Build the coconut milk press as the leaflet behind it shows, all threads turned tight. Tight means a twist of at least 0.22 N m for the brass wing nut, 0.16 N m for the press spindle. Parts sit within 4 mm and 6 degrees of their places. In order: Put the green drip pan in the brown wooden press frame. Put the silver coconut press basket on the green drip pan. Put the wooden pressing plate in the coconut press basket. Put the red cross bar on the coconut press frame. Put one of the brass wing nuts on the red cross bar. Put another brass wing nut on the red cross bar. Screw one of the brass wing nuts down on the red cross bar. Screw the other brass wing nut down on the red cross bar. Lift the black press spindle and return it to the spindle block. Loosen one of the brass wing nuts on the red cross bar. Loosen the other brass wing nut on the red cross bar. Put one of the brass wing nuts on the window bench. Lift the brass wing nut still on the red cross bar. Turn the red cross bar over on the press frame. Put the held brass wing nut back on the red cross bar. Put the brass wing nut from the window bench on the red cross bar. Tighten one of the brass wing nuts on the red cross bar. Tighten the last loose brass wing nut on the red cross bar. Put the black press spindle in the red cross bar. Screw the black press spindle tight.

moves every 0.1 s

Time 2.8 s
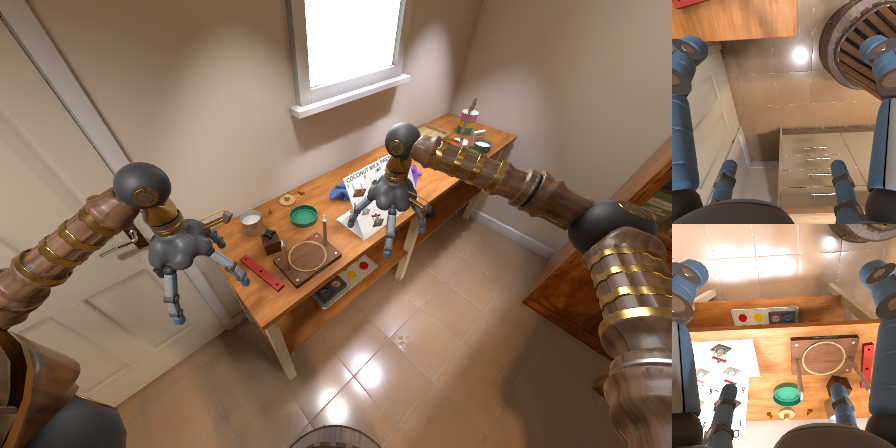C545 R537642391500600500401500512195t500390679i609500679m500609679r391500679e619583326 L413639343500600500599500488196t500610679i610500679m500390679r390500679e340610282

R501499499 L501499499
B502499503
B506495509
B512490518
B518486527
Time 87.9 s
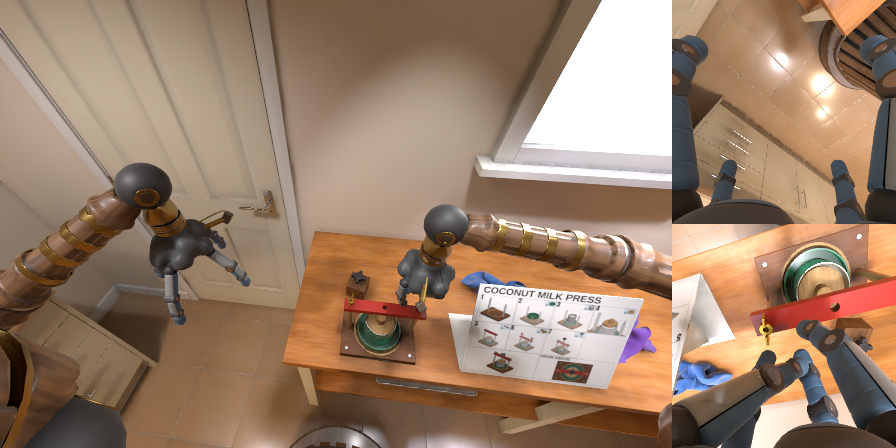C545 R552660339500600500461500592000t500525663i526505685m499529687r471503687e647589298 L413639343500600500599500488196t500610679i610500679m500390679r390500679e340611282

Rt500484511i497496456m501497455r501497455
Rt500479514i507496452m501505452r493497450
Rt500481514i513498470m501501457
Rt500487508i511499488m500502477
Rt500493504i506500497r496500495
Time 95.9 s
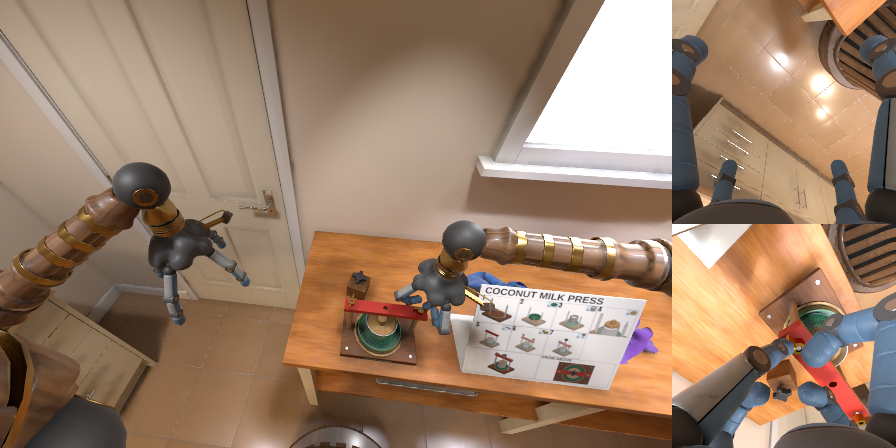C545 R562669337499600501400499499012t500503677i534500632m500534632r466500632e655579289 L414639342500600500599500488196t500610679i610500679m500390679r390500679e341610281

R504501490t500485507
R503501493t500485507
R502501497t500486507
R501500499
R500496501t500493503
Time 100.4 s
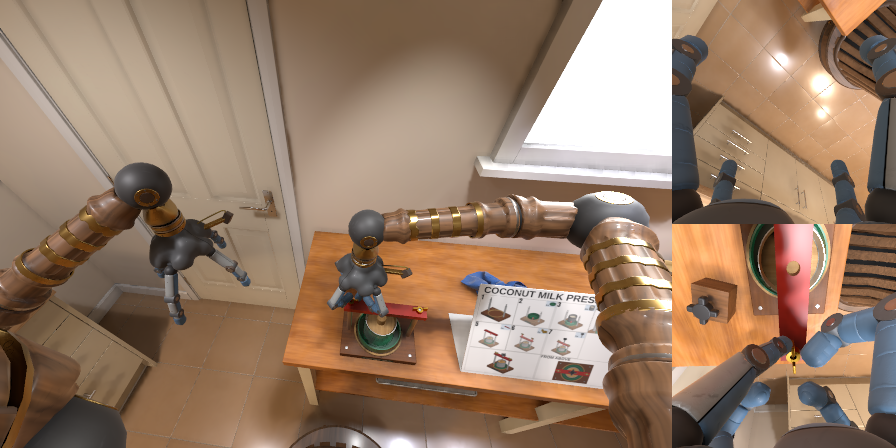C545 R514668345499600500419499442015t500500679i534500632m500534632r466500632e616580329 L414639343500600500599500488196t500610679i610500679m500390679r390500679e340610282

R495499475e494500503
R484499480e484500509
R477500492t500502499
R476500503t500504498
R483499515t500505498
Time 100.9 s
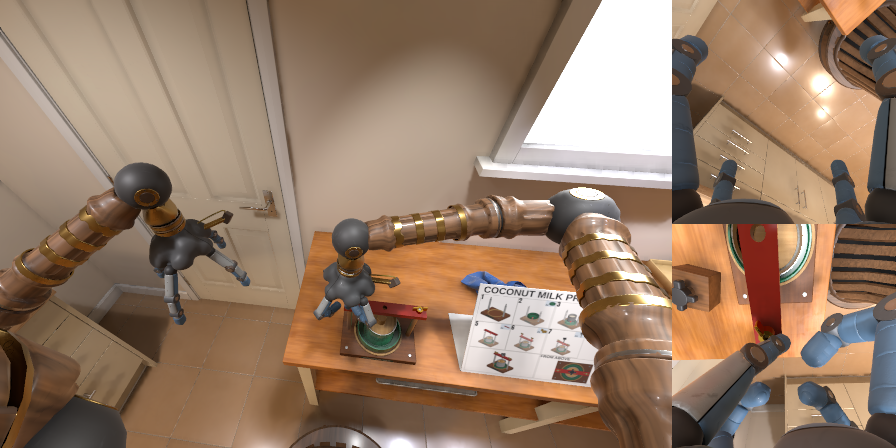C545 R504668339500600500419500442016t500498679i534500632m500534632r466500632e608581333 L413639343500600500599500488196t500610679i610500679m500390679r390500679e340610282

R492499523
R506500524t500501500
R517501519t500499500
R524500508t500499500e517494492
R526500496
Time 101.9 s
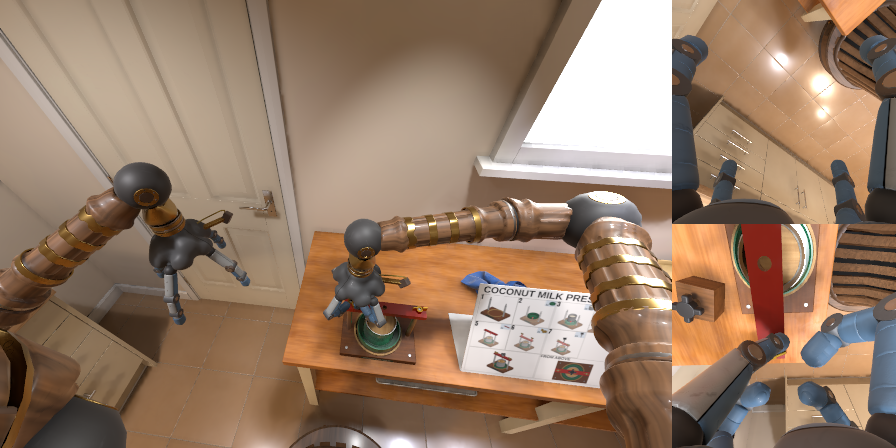C545 R510669338499600500419500442020t500495681i534500632m500534632r466500632e614581330 L413639343500600500599500488196t500610679i610500679m500390679r390500679e340610282

R475500500t500500501
R480500512t500505498
R489499522t500502499e486496507
R503499525t500502499
R515500522t500499500
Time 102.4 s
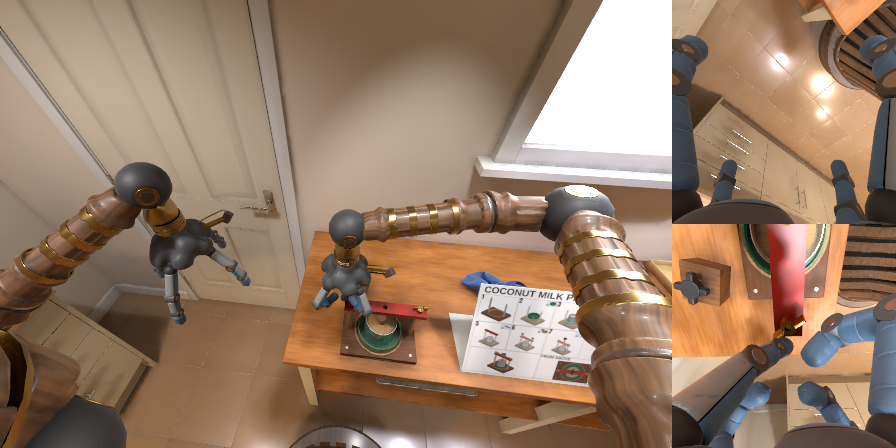C545 R505668346500600500419500442013t500502678i534500632m500534632r466500632e607580334 L414639343500600500599500488196t500610679i610500679m500390679r390500679e341610282

R523500512t500498501
R527500500
R522500487
R514500478t500497502
R501500475
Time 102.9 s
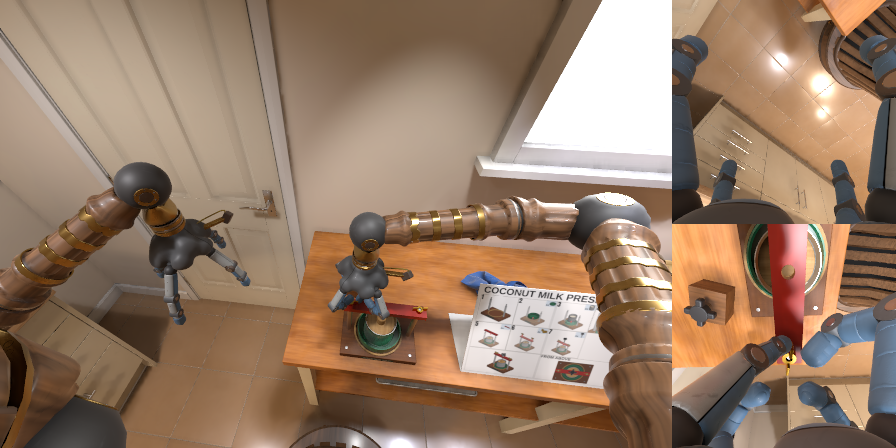C545 R514669342499600500419499442017t500498680i534500632m500534632r466500632e616580329 L413638343500600500599500488196t500610679i610500679m500390679r390500679e340610282

R491499477e491500505
R491499485
Rt500503499
Rt500504498
Rt500503498
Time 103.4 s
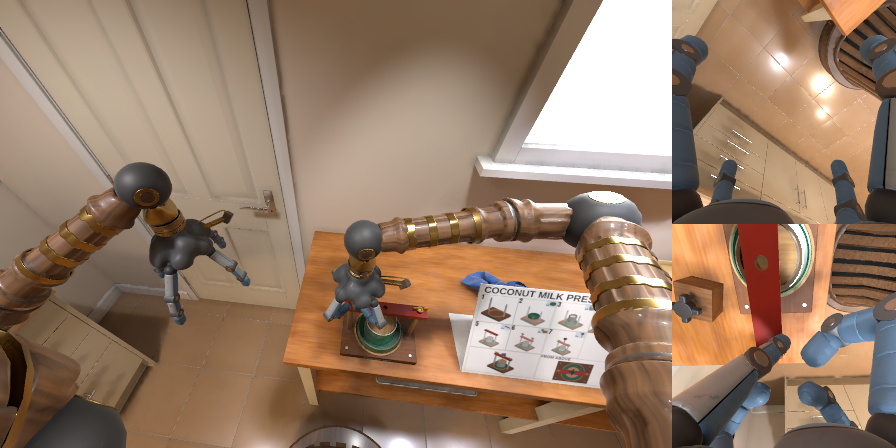C545 R512669337500600500419500442017t500498680i534500632m500534632r466500632e614580330 L414639343500600500599500488196t500610679i610500679m500390679r390500679e341610282

R500500499t500501499
R489500499t500503498
R479499501500499500500t500504498
R479499510
R485500519t500504498
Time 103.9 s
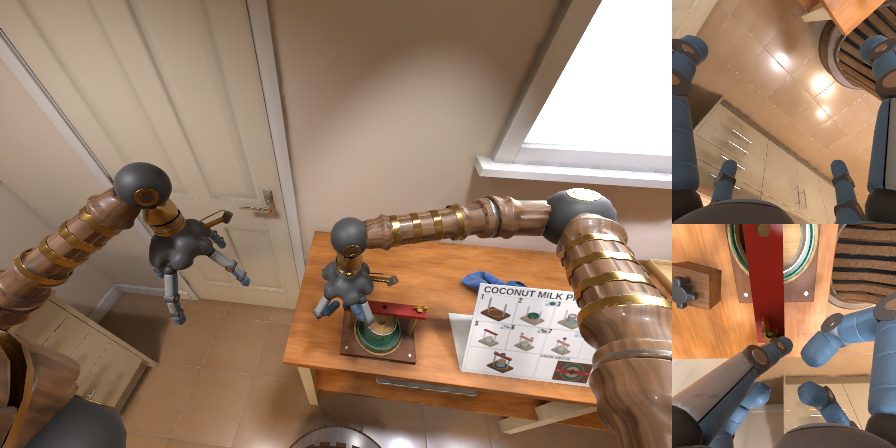C545 R504669340500600500419500441013t500502678i534500632m500534632r466500632e608582334 L413639343500600500599500488196t500610679i610500679m500390679r390500679e340610282

R498500523t500502499
R511500522501501500500
R518500515501508500500t500498501e511497495
R519500506500514500500t500496502e515499493
R516499499500516500500e513503493
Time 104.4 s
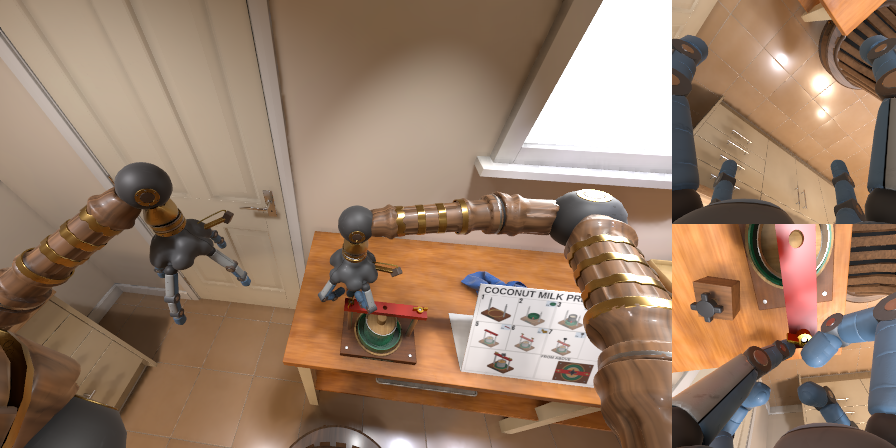C545 R510669349500600499412500453011t500504677i534500632m500534632r466500632e610581332 L414639343500600500599500488196t500610679i610500679m500390679r390500679e340610282

R513499494500517500500t500494503e512505493
R511500491500517500500t500495503e510504494
R510500489500517500500t500495503
R507500487500517500500
R505499487500517500500t500497502
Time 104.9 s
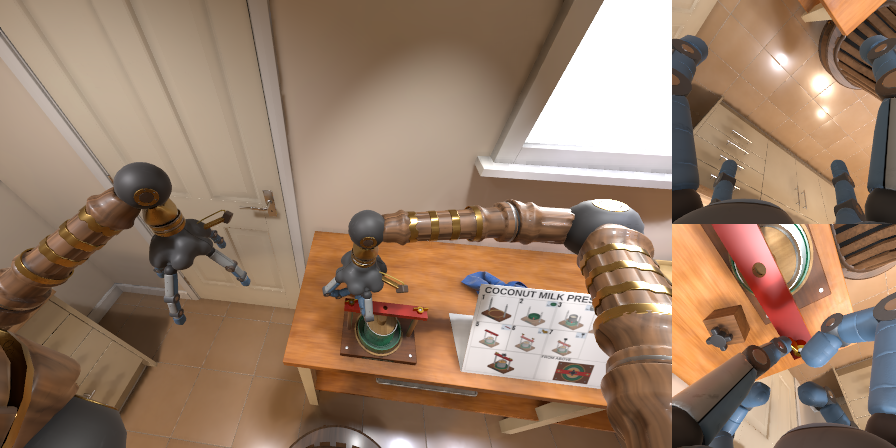C545 R514669345499600500401499485015t500500679i534500632m500534632r466500632e617584328 L414639343500600500599500488196t500610679i610500679m500390679r390500679e341610282

R503499487500517499500
R501500486499515499500t500496502
R501500488499509500500t500497501
hold
Rt500495502
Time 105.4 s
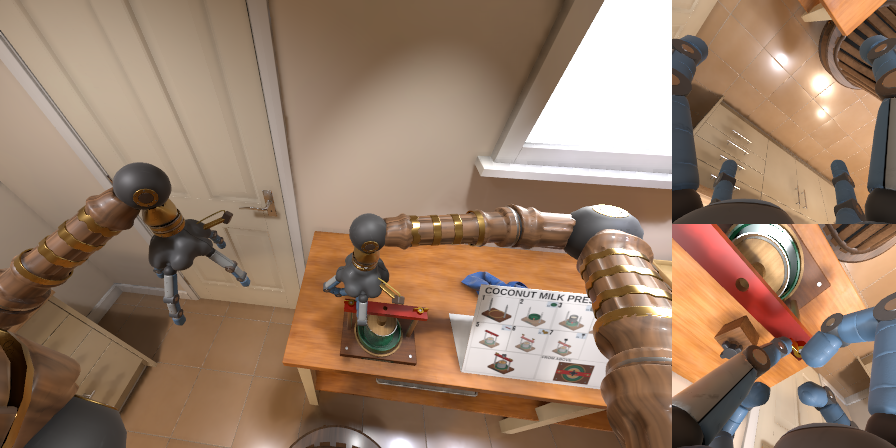C545 R515669343500600502400500505014t500501678i534500632m500534632r466500632e617586326 L414639342500600500599500488196t500610679i610500679m500390679r390500679e340610281

R500499490t500496502
hold
R501499492
R501499495
R501499498
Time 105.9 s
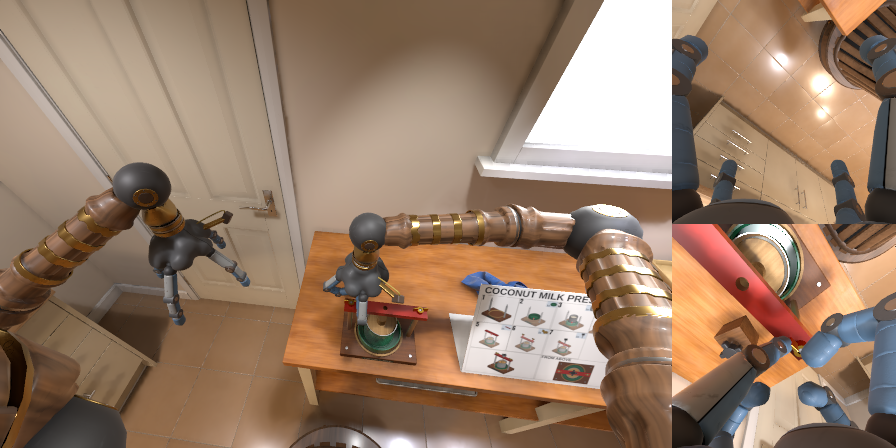C545 R515669344500600501400500504015t500500679i534500632m500534632r466500632e617586327 L414639342500600500599500488196t500610679i610500679m500390679r390500679e340610281

R502498500
R501494500499499500500t500497501
R500489500e498491503
R500483500t500501499
R500478499t500502499
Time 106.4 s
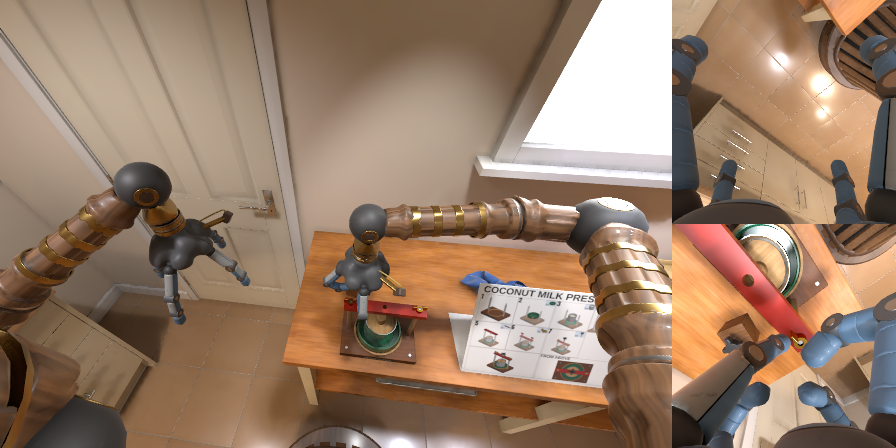C545 R514663345500600500400500503018t500497680i534500632m500534632r466500632e617583328 L413639343500600500599500488196t500610679i610500679m500390679r390500679e340610282

R501479499t500503499
R502484499
R501491499
R501496498
hold
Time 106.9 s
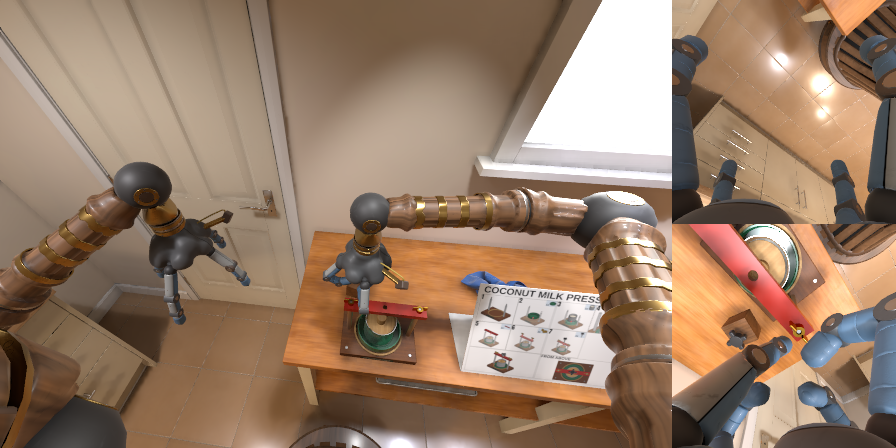C545 R515657345500600500400500503015t500500679i534500632m500534632r466500632e617579328 L414638343500600500599500488196t500610679i610500679m500390679r390500679e340610282

hold
hold
Rt500493503i501500506m500501506r498500506
Rt500464511i513500527m500514527r486500528
Rt500425510i543500545m500543545r457500545
Rt500412500i563500539m500564539r437500539
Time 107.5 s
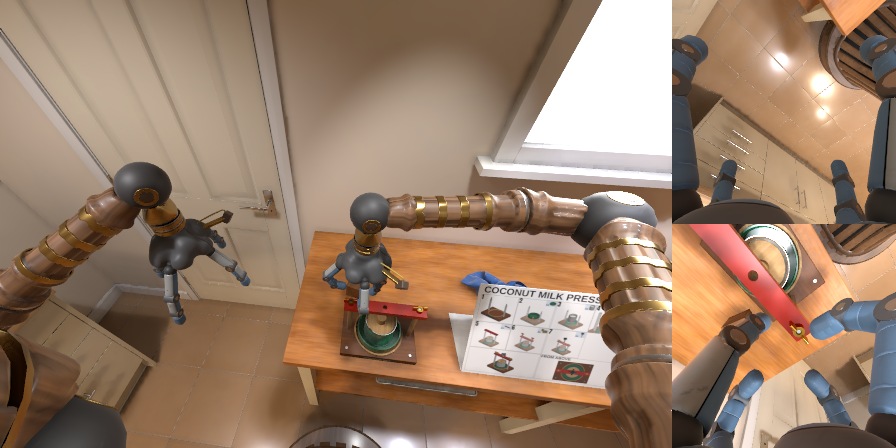C545 R515657345500600500400500503091t500448691i558500669m500559669r441500669e618579328 L413639343500600500599500488196t500610679i610500679m500390679r390500679e340610282

Rt500429491i561500520m500561520r439500520
Rt500462490
Rt500481493i517499498m500516498r483500498
hold
Rt500494498
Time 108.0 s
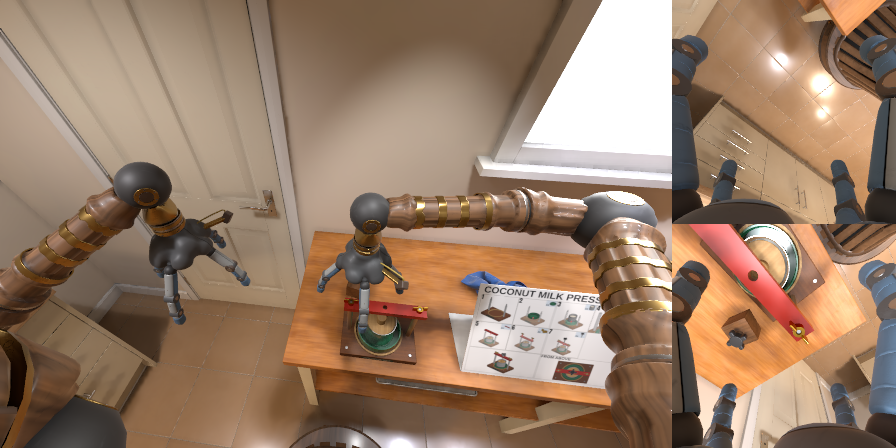C545 R515657345500600500400500503195t500391679i609500679m500609679r390500679e617579328 L413639343500600500599500488196t500610679i610500679m500390679r390500679e340610282

Rt500498499i501500500
R501500503500499500500t500513500i495500500m500495500r506500500
R502501511500496500500i489500500m500489500r511500500
R504503522500492500500t500512500i488500500m500488500r513500500e497496502
R505504535500488500500t500506500i489500500m500489500r512500500
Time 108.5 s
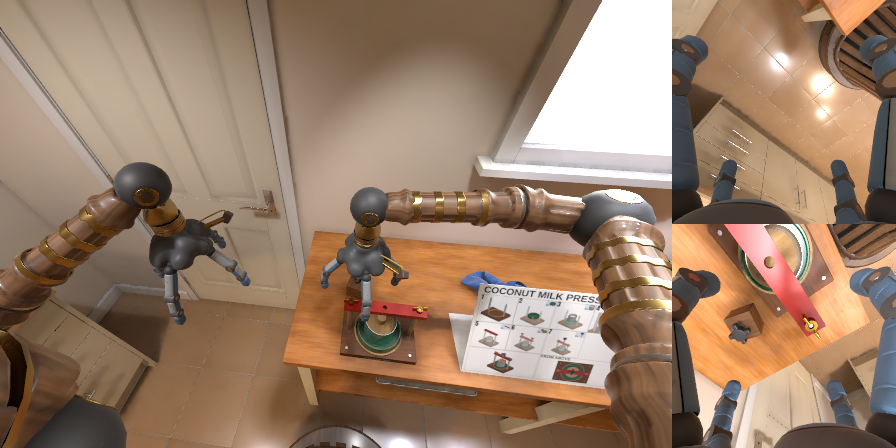C545 R515658352500600499400500494175t500404679i598500679m500598679r402500679e617579329 L413639343500600500599500488196t500610679i610500679m500390679r390500679e340611282

R506509545501486500500t500505500i489500500m500489500r512500500
R507517550501485500500i488500500m500489500r512500500
R507527549501485500500t500505500i489500500m500489500r512500500e487510506
R506538542501487500500t500506500i488500500m500489500r512500500e485515506
R505545530501490500500t500508500i488500500m500488500r512500500e487523503
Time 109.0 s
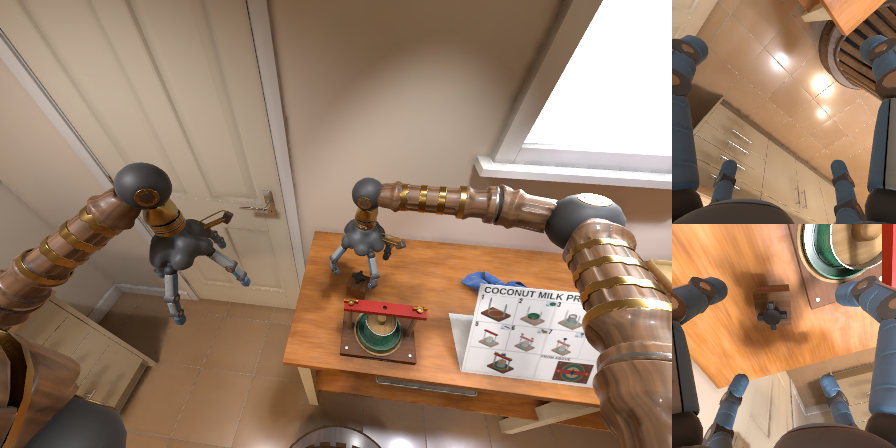C545 R519673378500600498405500467150t500412679i581500679m500582679r420500679e611583331 L414639343500600500599500488196t500610679i610500679m500390679r390500679e340610282

R503545517502494501500t500508500i488500500m500488500r512500500e489525501
R502538507502497501500t500509500i488500500m500488500r512500500e492520500
R501527501502498500500t500509500i488500500m500488500r512500500
R501515499t500509500i488500500m500488500r512500500
R501505498t500509500i488500500m500488500r512500500
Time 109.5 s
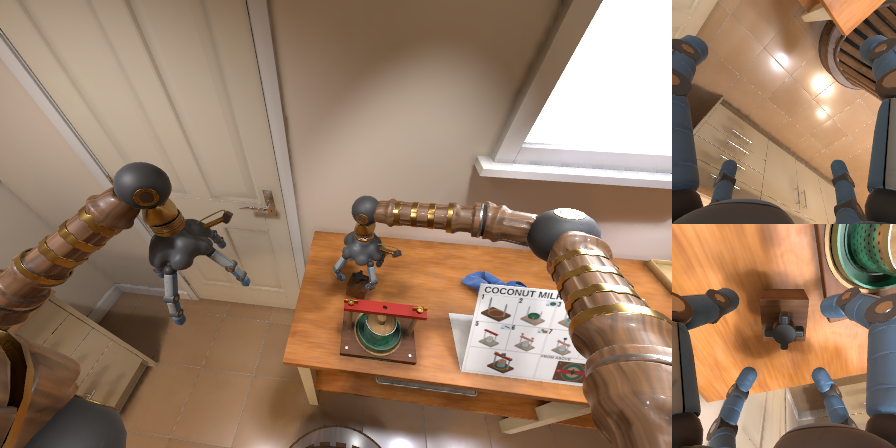C545 R519689381500600500407500462119t500425679i564500679m500564679r437500679e607592331 L413639343500600500599500488196t500610679i610500679m500390679r390500679e340610282

R501501498t500510500i488500500m500488500r512500500
Rt500511500i488500500m500488500r512500500
Rt500512500i488500500m500488500r512500500
Rt500512500i488500500m500487500r512500500
R501503499t500513500i488500500m500487500r512500500
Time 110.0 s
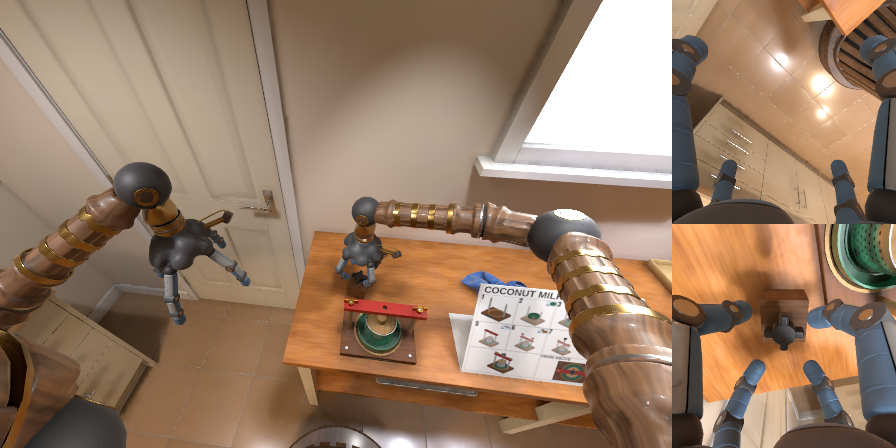C545 R519689381500600500407500463084t500443679i546500679m500546679r455500679e607592331 L414639343500600500599500488196t500610679i610500679m500390679r390500679e340610282

R501507499500501500500t500513500i487500500m500487500r512500500
R501509499t500513500i487500500m500487500r512500500
R501509499t500513500i487500500m500487500r512500500
R501509498t500513500i487500500m500487500r513500500
R501509498t500513499i487500499m500486499r513500499
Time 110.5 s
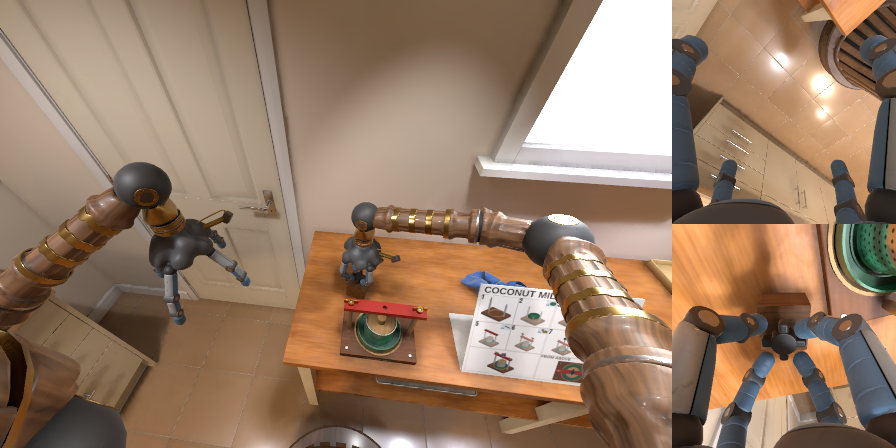C545 R519695381500600500407500463045t500463679i528500680m500528680r472500679e606596331 L414639343500600500599500488196t500610679i610500679m500390679r390500679e340610282

R501508499t500513499i493500499m500493499r506500499
R501506499t500513499i494500499m500493499r506500499
R501503499t500512500i499500500m500499500r500501500
Rt500500499i493500497m500493497r507500497
Rt500503496i484500492m500485492r515500492
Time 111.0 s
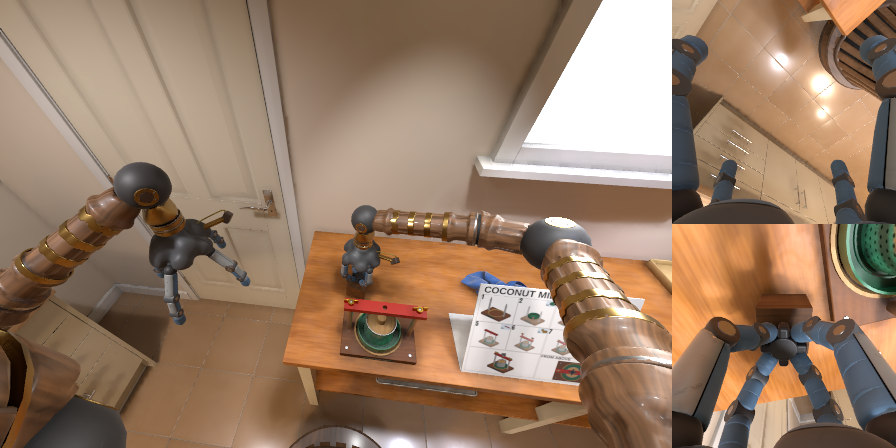C545 R519697381500600500407500463028t500475679i523500679m500522679r476500679e606597331 L414639343500600500599500488196t500610679i610500679m500390679r390500679e340610282

Rt500508492i477500487m500476486r523499487
Rt500511493i477501487
Rm500480489r522502488
Ri478502488m500481489
hold
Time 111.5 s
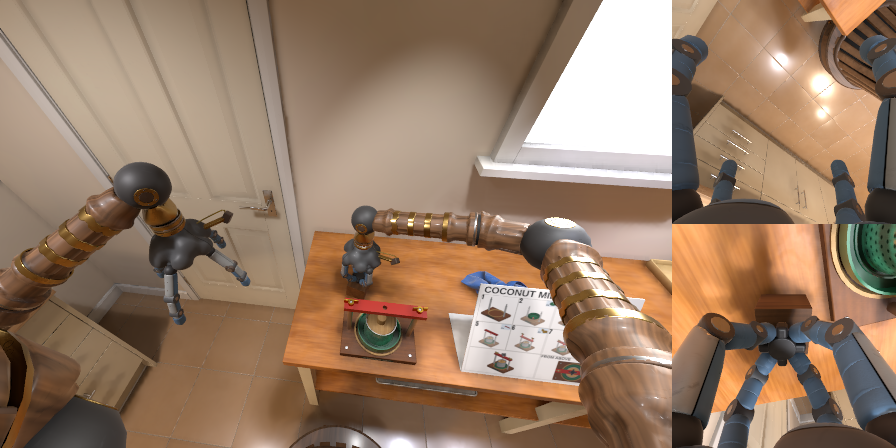C545 R519697381500600500407500463026t500474677i522499679m500520678r477499678e606597331 L414639343500600500599500488196t500610679i610500679m500390679r390500679e340610282

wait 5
R501498499
hold
hold
hold
R501490499e499494502
R501480499e501488503
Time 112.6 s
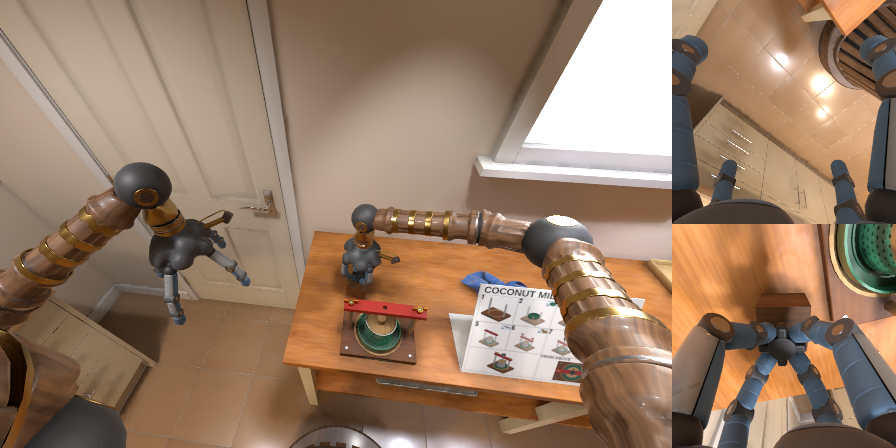C545 R519695381500600500407500463026t500474677i522499679m500520678r477499678e606596331 L414639343500600500599500488196t500610679i610500679m500390679r390500679e340610282

R501471499e504485502
R501467498e504484502
R501464498e502483503
R501463498499499500500e502481503
R503457493500494500500e505476502
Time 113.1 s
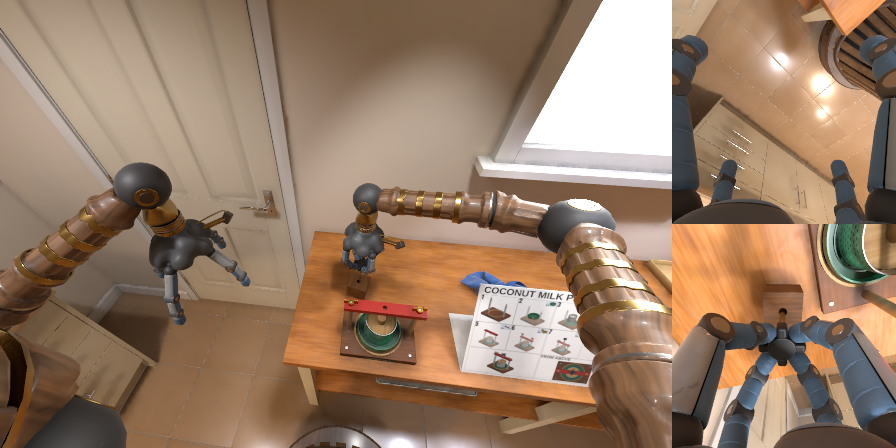C545 R520675381500600500408500462026t500474677i522499679m500520678r477499678e609586332 L413639343500600500599500488196t500610679i610500679m500390679r390500679e340610282

R505450486500490500500e510473499
R508446479500490500500e514470496
R510445472500492500500t500510495i478503487r522501488e517469493
R513451463499493500500e521472489
R515459456499493499500
